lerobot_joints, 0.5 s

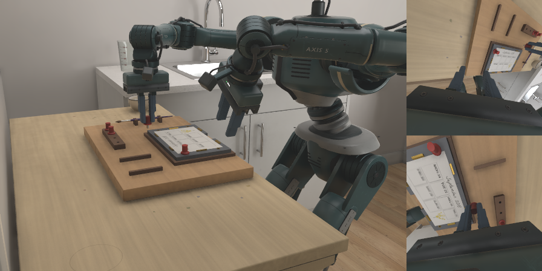R joints 97 8 -91 60 -84 93 -35, 560 -31 113, 0 0 -100, 100 -6 0, 14. L joints 111 58 -105 86 126 -83 23, 491 266 168, -2 -47 -88, -5 -88 47, 40. Torso joints 339. Base. Camera 937 1016 427, -44 -84 -31, -89 46 0
{"right_j1.pos": 97.1, "right_j2.pos": 8.0, "right_j3.pos": -91.4, "right_j4.pos": 59.6, "right_j5.pos": -84.0, "right_j6.pos": 93.2, "right_j7.pos": -34.7, "right_grip.pos": 12, "left_j1.pos": 111.3, "left_j2.pos": 57.8, "left_j3.pos": -104.7, "left_j4.pos": 85.8, "left_j5.pos": 126.4, "left_j6.pos": -82.9, "left_j7.pos": 22.9, "left_grip.pos": 36, "t1.pos": 339.2, "forward.pos": 0.0, "left.pos": 0.0, "turn_left.pos": 0.0}

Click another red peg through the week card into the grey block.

{"right_j1.pos": 97.5, "right_j2.pos": 1.9, "right_j3.pos": -90.1, "right_j4.pos": 72.0, "right_j5.pos": -82.6, "right_j6.pos": 92.3, "right_j7.pos": -16.4, "right_grip.pos": 0, "left_j1.pos": 111.4, "left_j2.pos": 57.9, "left_j3.pos": -104.7, "left_j4.pos": 85.9, "left_j5.pos": 126.4, "left_j6.pos": -82.9, "left_j7.pos": 22.9, "left_grip.pos": 36, "t1.pos": 339.2, "forward.pos": 0.1, "left.pos": 0.0, "turn_left.pos": 0.0}
